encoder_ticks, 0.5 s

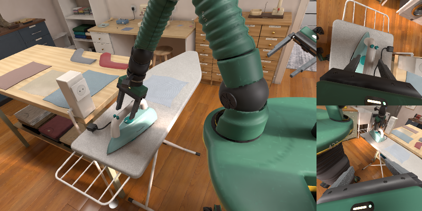R joints 15 31 13 108 44 74 16, 411 -29 1118, -27 77 -58, 76 54 36, 110. L joints 41 25 -16 125 -39 20 136, 232 590 1012, -12 40 -91, 44 84 31, 62. Torso joints 727. Base. Camera -333 318 1505, 76 18 -62, 14 -98 -11
2224,2398,2201,3275,2554,2887,2229,110,2520,2328,1871,3467,1601,2276,3599,62,727,0,0,2048

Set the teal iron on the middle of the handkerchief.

2224,2398,2201,3275,2553,2888,2229,110,2525,2359,1865,3462,1576,2246,3624,62,727,0,0,2048
